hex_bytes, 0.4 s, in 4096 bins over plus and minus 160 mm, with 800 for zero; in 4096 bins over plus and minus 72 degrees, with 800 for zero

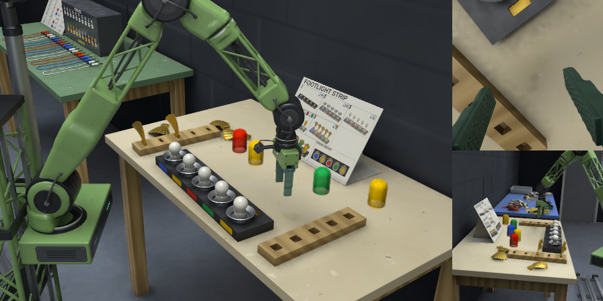R 175 838 1452, -1 100 0, -20 0 98, 76. Base. Camera 959, 0 44 90, 100 0 0

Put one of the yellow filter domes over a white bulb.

23A8738037FC7FA7B5461800800800
